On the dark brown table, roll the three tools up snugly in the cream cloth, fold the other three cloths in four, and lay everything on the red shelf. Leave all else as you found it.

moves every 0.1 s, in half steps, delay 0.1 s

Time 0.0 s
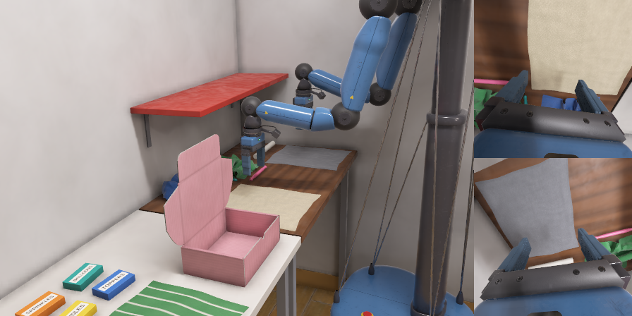C518 R569619725500600500449500414094e643584709 L511635637500600500449500414094e588584618

hold
E509497
E532488
E565477
E597465
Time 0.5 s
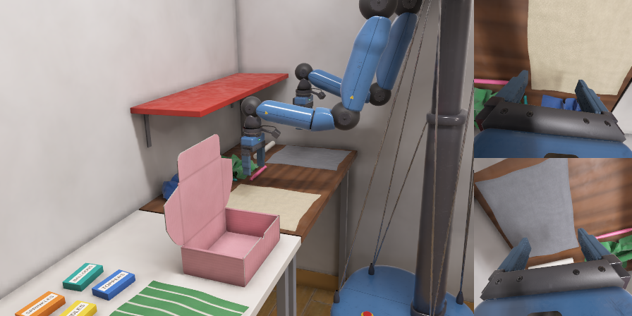C518 R569619725500600500449500414094e643584709 L511635637500600500449500414094e588584618

E621456
E633452
E630453
E613460
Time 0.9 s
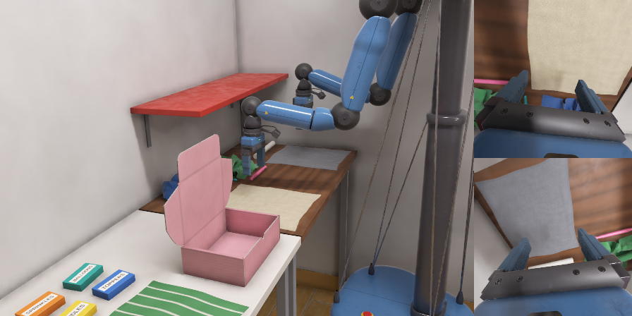C518 R569619725500600500449500414094e643584709 L511635637500600500449500414094e588584618

E582470
E547483
hold
hold
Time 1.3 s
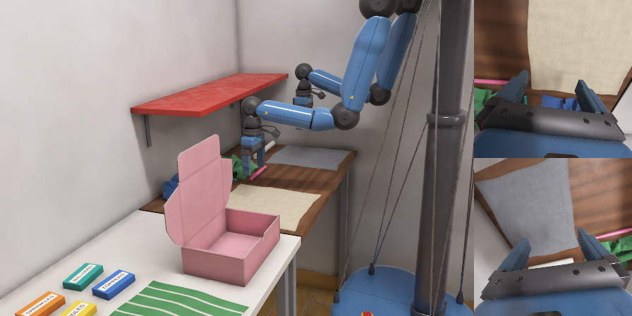C518 R569619725500600500449500414094e643584709 L511635637500600500449500414094e588584618

hold
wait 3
E497500
E482503
E455507
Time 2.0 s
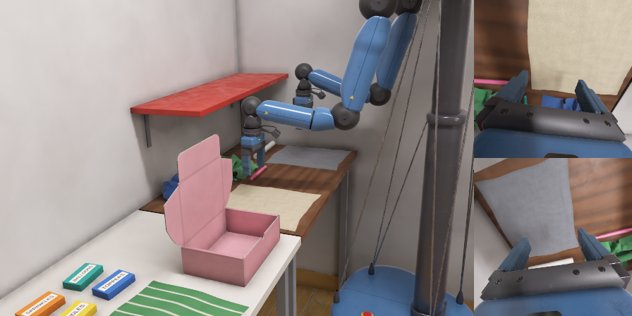C518 R569619725500600500449500414094e643584709 L511635637500600500449500414094e588584618

E423513
E393518
E369521
E353524
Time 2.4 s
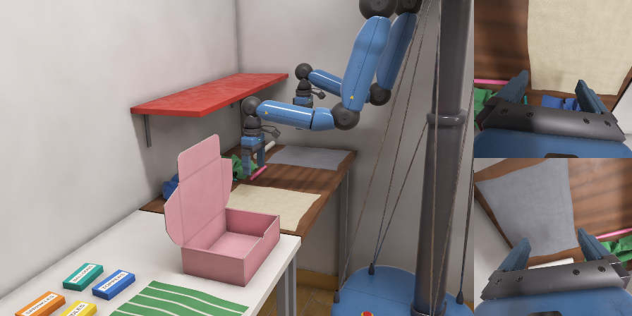C518 R569619725500600500449500414094e643584709 L511635637500600500449500414094e588584618

E347525
E350524
E363522
E385519
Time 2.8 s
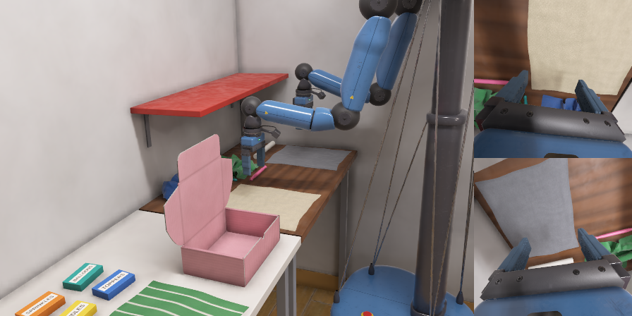C518 R569619725500600500449500414094e643584709 L511635637500600500449500414094e588584618

E415514
E449508
hold
hold
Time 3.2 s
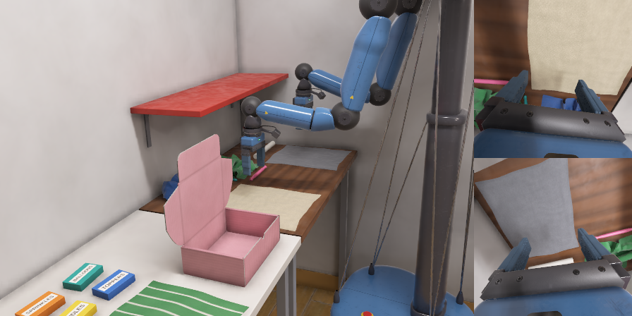C518 R569619725500600500449500414094e643584709 L511635637500600500449500414094e588584618

hold
hold
hold
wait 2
R500508500e500508500 L500508500e500508500
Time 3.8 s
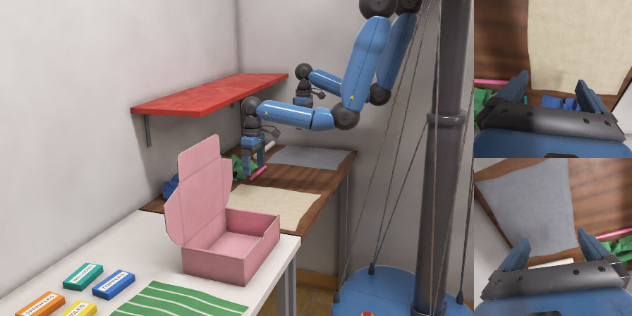C518 R569619725500600500449500414094e643584709 L511635637500600500449500414094e588584618

R500524500e500524500 L500524500e500524500
R500538500e500538500 L500538500e500538500
R500548500e502542499 L500548500e500542500
R500550500e504542500 L500550500e502542499
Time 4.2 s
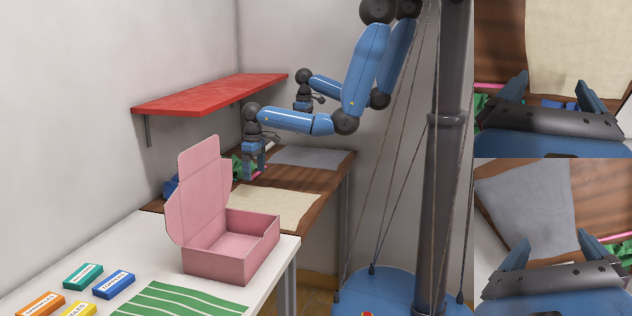C518 R569625725500600500449500414094e643588709 L511642637500600500449500414094e588588618

R500544500e502540499 L500544500e500540500
R502538499e500540500 L500536500e500540500
R500528500e498540501 L500528500e500540500
R500516500e496530500 L500516500e500530500
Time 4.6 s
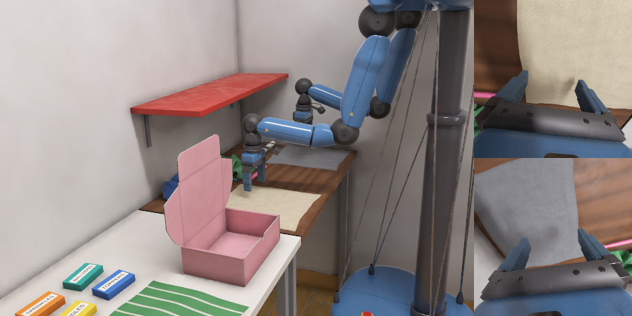C518 R569635725500600500449500414094e644598709 L511652637500600500449500414094e588597618

R500504500
hold
hold
hold
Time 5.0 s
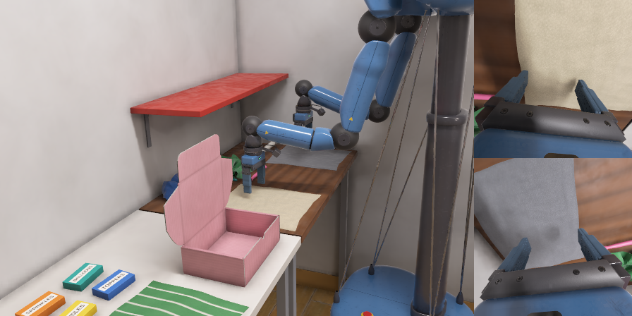C518 R568636725500600500449500414094e643601709 L511653637500600500449500414094e588601618

R498500504501496502500 L501498502501500502500
R494502510504492502500 L498496504502500503496
R489504521508488505500 L495492508503498505500
R482506529510482508495 L492488510505498509493
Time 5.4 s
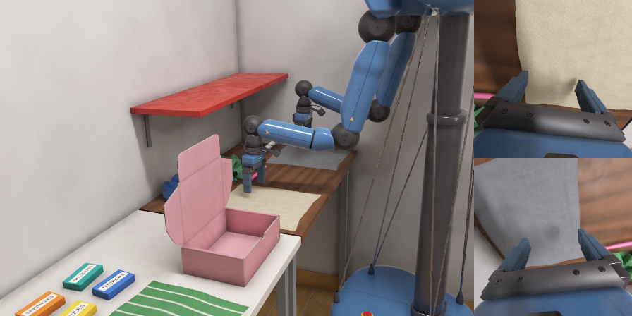C518 R568636727499600502453501412094e643601709 L510652638498600501449500414094e589601618

R478506534511476510500 L489486513506498510500
R476506538513472511493 L489486516505496513496
R474508539514472512500 L489486516505496513500
R475508536514472512500 L487486517507496512497
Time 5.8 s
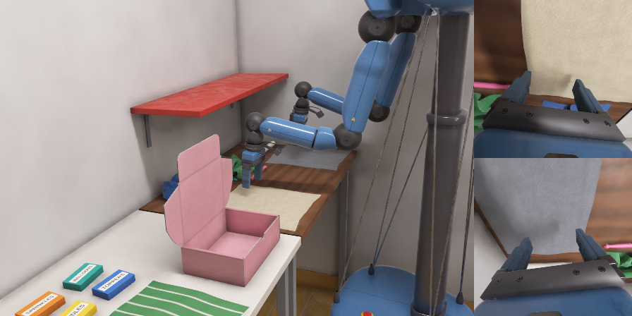C518 R562638734490599510470506405087e643601710 L508649641490599505451499413083e590602617

R475508536513472511500 L485488518507496512500
R474506534513472511495 L486490520507496512496
R473506532514472512500 L484490521508498514500
R474506531514472512500 L484490521505498513497
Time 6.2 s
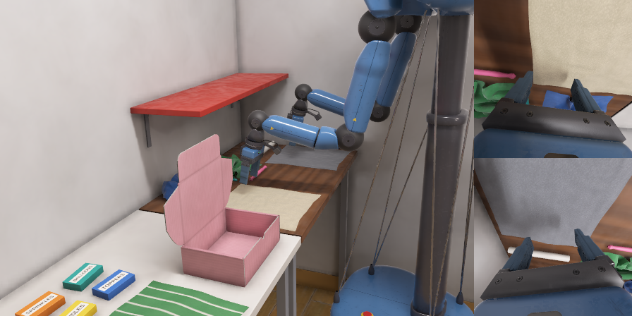C518 R556640743477596517493516402082e644601711 L504646646479597511454500411076e593602617

R474506531514472512500 L484490521505496513500
R473506530514472512495 L483492522507496512496
R474506527514472512500 L483494522507496512500
R473506525513472511500 L481494523508498514496
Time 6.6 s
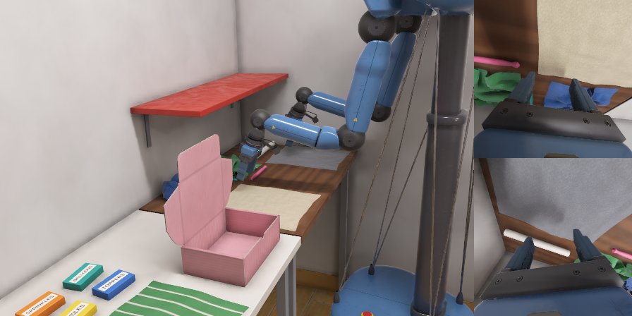C518 R551641749466592520510525404077e645601712 L501645650471595514456500410069e593602617

R472506524513472511500 L482496525508498514500
R471508522512472509494 L482496525505496513495
R473508521513470502500 L482498525503498510500
R477508520513470495496 L482500525503500505495
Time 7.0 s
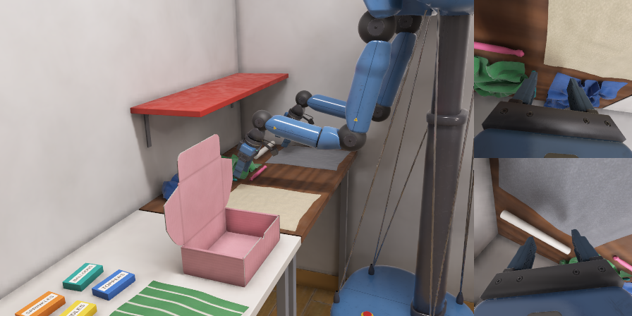C518 R544643754456587520529535411071e645601713 L497644655461590517458500409060e594602618

R476508519513472490500 L480502526503500505500
R476508519512472488496 L480502526503500505494
R479508519512470488500 L480502528503500505500
R479508519511470491496 L480502528501500506495
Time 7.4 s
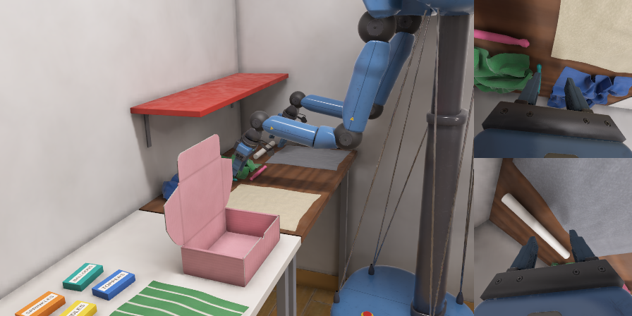C518 R539645759458589519551540424063e638599716 L492645661458589519458500409049e592602619

R478508518511472491500 L481504530501500506500
R478508518513472490497 L477504532503500505495
R477508516513470490500 L475504533503500505500
R479508515511470491497 L477506532503500505496
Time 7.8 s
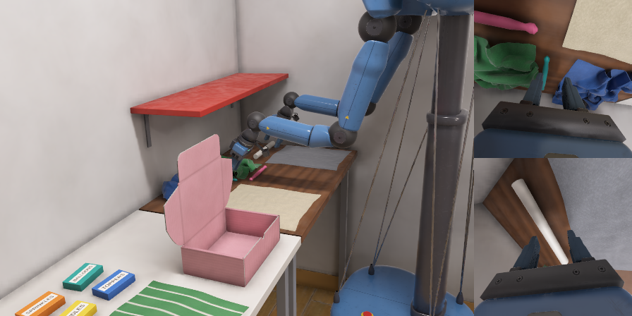C518 R534647763460590518569542441056e631596720 L487645668454586521459500409039e588601622

R480508514511474491500 L478506529503500505500
R484506512509478492500 L482506525503500505500
R490502506506484494500 L488504519
R493502504503492498500 L494504510
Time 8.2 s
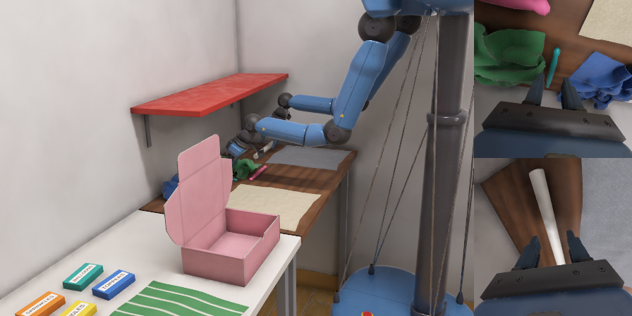C518 R530649766463591517582541460053e624592723 L483647675451584522459500409035e583599626

R498502501502496499500 L498500504501500502500
R500500500
hold
R500498500
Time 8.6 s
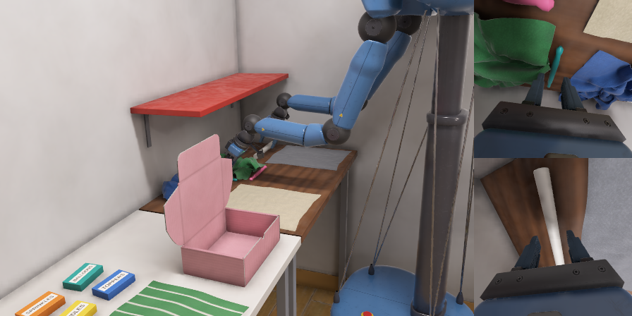C518 R529649766463591517583540462053e624592723 L482647675450584523459500409035e583599626

hold
hold
hold
R500500500500500500497 L500500500500500500497
R498500501499500498497 L495500503
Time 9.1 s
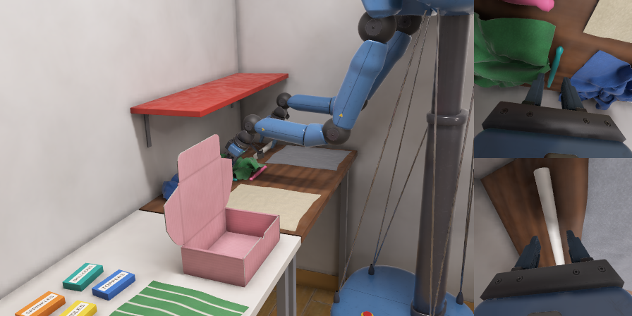C518 R529649766463591517583540462053e624592723 L482647675450584523459500409035e583599626

R497502502497500495500 L488500507499500498495
R494508501495500487500 L480502509498500497500
R490514503492500482497 L475506513497502495496
R490516503489502478500 L470510513497502495500
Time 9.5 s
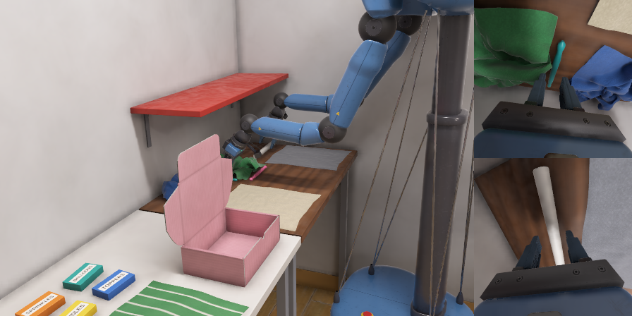C518 R528650766469594514586534461047e620590725 L479648677452585522458500409026e580597627

R493516504490502476500 L474514511497500495500
R497514502492500482500 L483520507497500495500
R498512501495500487500 L491524505497500495500
R502508499498500492500 L495520503500500496500
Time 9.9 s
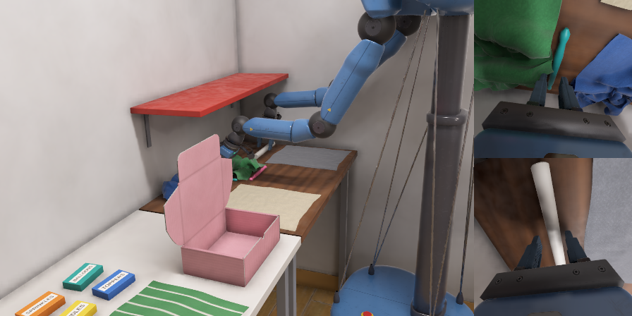C518 R527655767485599507589516458047e606577731 L474653679456588520458499409026e571593632

R502502499498500497500 L498514501
R502502499 L500506500499500498500
L502502499
hold
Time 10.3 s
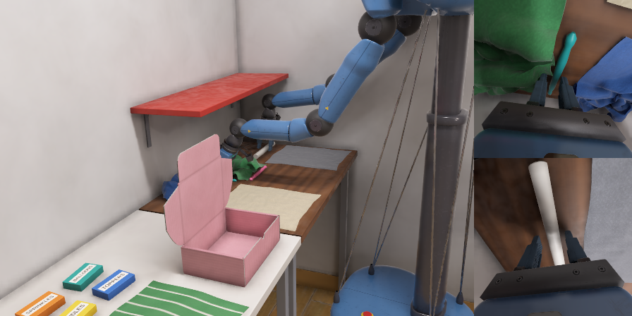C518 R527655767487599506590514458047e605576732 L474655679458588520458500409026e570592632

hold
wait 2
L500502500
hold
L500504500
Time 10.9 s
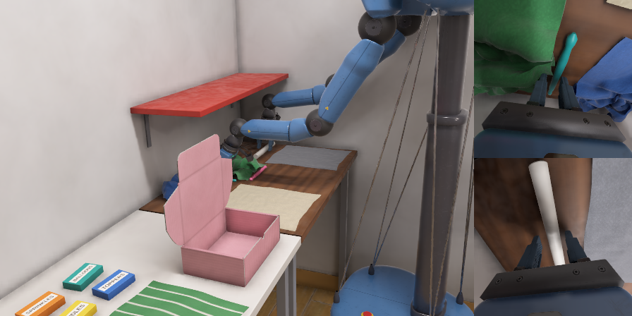C518 R527655767487599506590514458047e605576732 L474655679458588520458500409026e570592632

L500504500
L500504500
L500504500
L502506499
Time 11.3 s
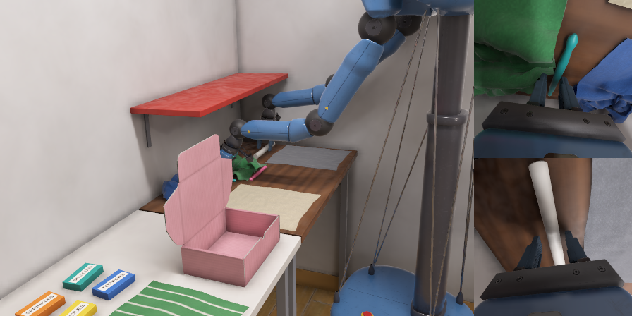C518 R527655767487599506590514458047e605576732 L473656679458588520458500409026e569592632

L502508499
hold
L500500500
hold
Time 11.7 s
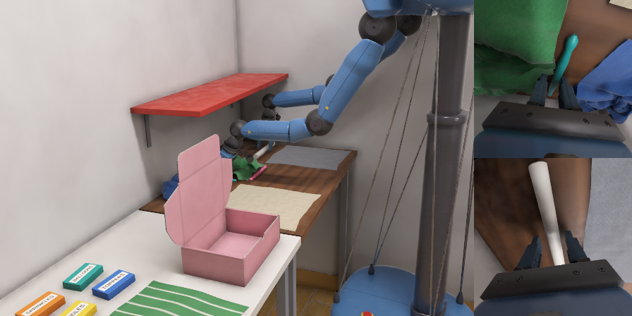C518 R527655767487599506590515458047e605576732 L474656679457588520458500409026e569592632

hold
hold
hold
hold
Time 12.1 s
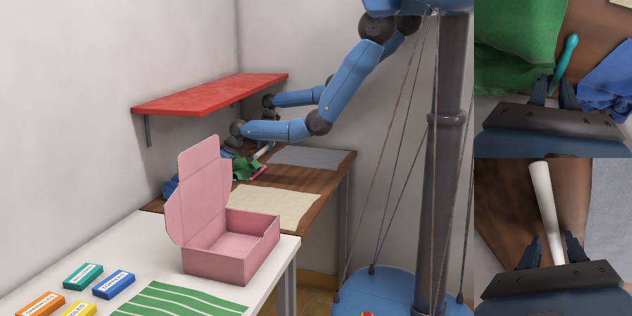C518 R527655767487599506590514458047e605576732 L473656679458588520458500409026e569592633

L500500500
R500502500500500500497 L497498502498500497500
L494498501496500493500
R500502500499498498494 L490498503494498490500
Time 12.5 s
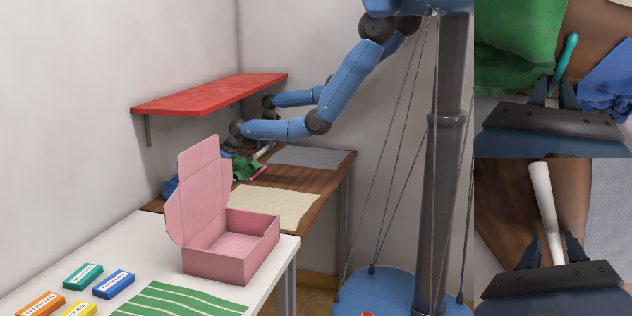C518 R527655767487599506590514458047e605576732 L473656680459589519458500409026e568591633

R500504500 L490500503493498488500
R500504500500500500500 L493502504496500489500
L497504502497500490500
L498502501497500495500
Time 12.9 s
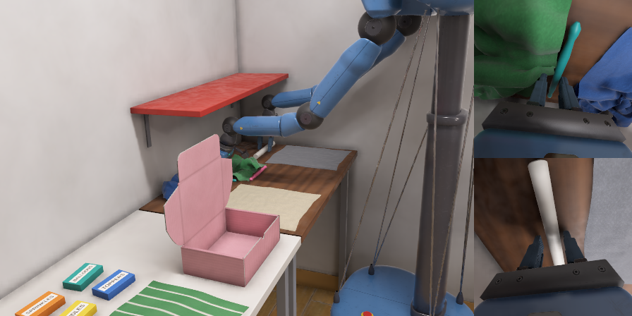C518 R527656767488599506590514459041e604575732 L471656680467593515458500409026e562587636

R500500500 L500502500
hold
hold
R500500500500500500460 L500502500500500500474
hold
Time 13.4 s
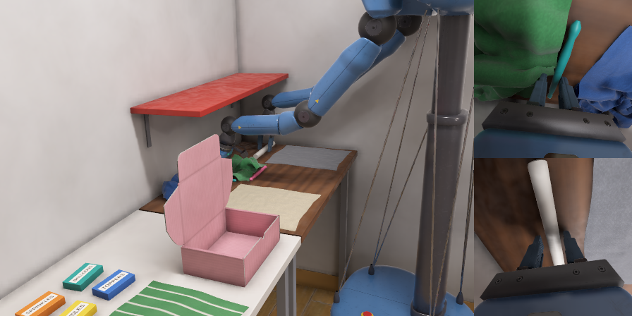C518 R527656767487599506590514459041e604575732 L471656680468594514458500409026e560585637

hold
hold
hold
hold
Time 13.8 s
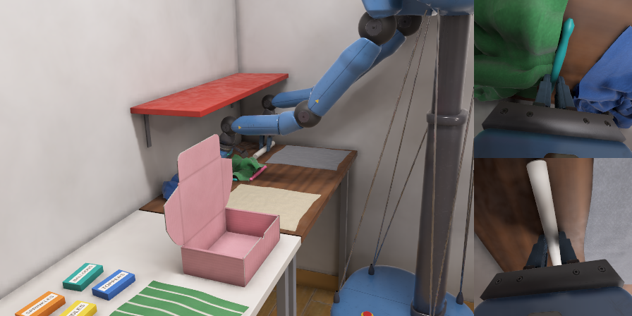C518 R527656767487599506590514459026e604575732 L471656680468594514458500409013e560585637

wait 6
R499496498501500502500 L499496498
R501492497503500505500 L499488498501500502500
R501486495504500511500 L497478499502500503500
R506480490506500515500 L498470497503500505500
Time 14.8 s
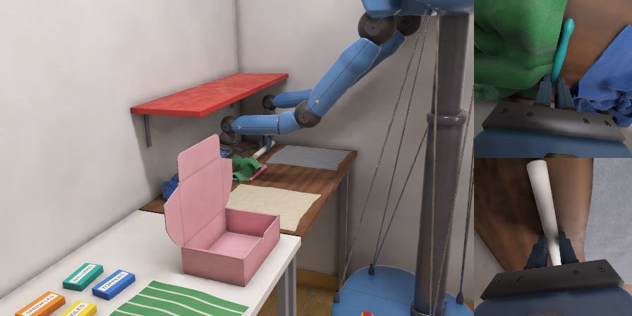C518 R527655767485599507590517459026e608580730 L471655680468594514458500409013e561586636

R511476484505500513500 L502468492504500507500
R517476478504500511500 L505472488504500507500
R521478473505500509500 L508476486504500507500
R524480470505500509500 L511480484504500507500
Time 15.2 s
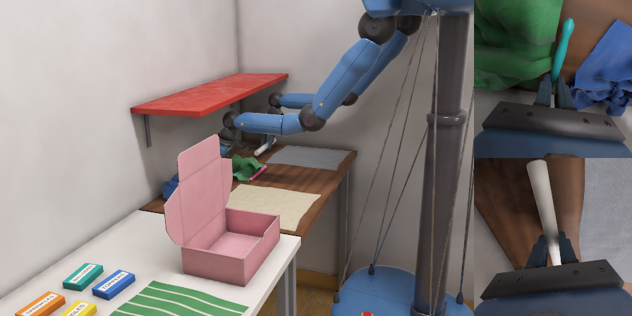C518 R529651764476596511588526460026e616587726 L471649679464592517458500409013e564589634

R524482470502500508500 L517486481501500506500
R523488472502500508500 L518490483500500504500
R518492480503500505500 L513494487502500503500
R511496487 L508498493
